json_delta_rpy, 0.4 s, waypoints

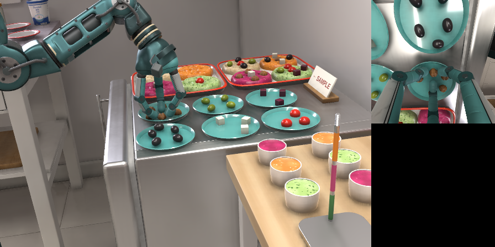R 417 131 874, 0 0 -100, -95 32 0, 24, tips 0 -20 153, 18 10 152, -18 10 152. Base. Camera 601 -752 1235, -14 90 -41, 99 11 -8

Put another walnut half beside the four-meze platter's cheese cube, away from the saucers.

{"arm": {"position": {"x": 0.0, "y": 0.1, "z": -6.1}, "rotation": {"roll": 0.1, "pitch": -0.2, "yaw": 0.0}, "grip": 0.15, "thumb": {"thumb_x": 0.0, "thumb_y": 2.5, "thumb_z": -0.1}, "index": {"index_x": -2.1, "index_y": -0.8, "index_z": -0.1}, "middle": {"middle_x": 2.1, "middle_y": -0.8, "middle_z": -0.1}}, "base": {"forward": 0.0, "left": 0.0, "turn_left": 0.1}}
